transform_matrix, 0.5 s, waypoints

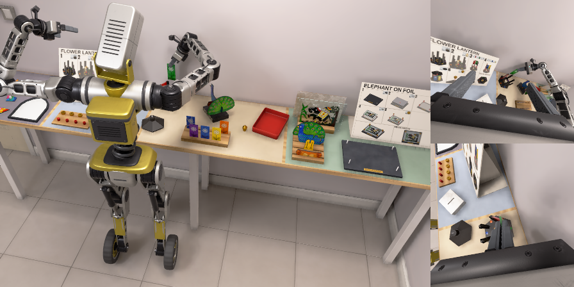R 587 -115 238, 8 55 -83, 99 -15 0, 2. L 325 308 529, 74 -45 -51, -26 -88 40, 110. Base. Camera -1220 -496 1376, 73 5 -69, 9 -100 3
right matrix: 0.121 0.989 0.084 0.587 0.821 -0.147 0.551 -0.115 0.557 0.002 -0.830 0.238; gripper: 0.002
left matrix: 0.627 -0.256 0.736 0.325 0.166 -0.879 -0.447 0.308 0.761 0.403 -0.509 0.529; gripper: 0.110
base: 0.000 0.000 0.000

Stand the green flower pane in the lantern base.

right matrix: 0.131 0.988 0.085 0.588 0.823 -0.156 0.547 -0.115 0.553 -0.002 -0.833 0.182; gripper: 0.000
left matrix: 0.627 -0.257 0.735 0.325 0.166 -0.878 -0.448 0.308 0.761 0.403 -0.508 0.529
